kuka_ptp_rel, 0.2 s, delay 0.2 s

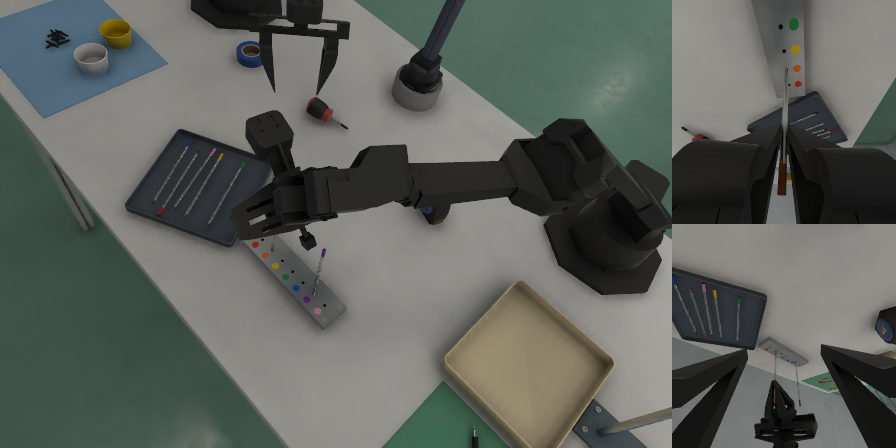R joints 62 3 104 -15 43 28, 312 -77 166, 40 36 -84, -68 73 0, 66. L joints 36 52 32 29 88 -72, 491 42 121, -17 -47 -87, 95 -33 -1, 4. Camera 785 295 713, -48 -25 -84, -63 77 14

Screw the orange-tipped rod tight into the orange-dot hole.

L: PTP_REL {A1 -0.15, A2 -1.06, A3 2.15, A4 0.01, A5 -1.45, A6 1.13}
L: GRIP(18.7)
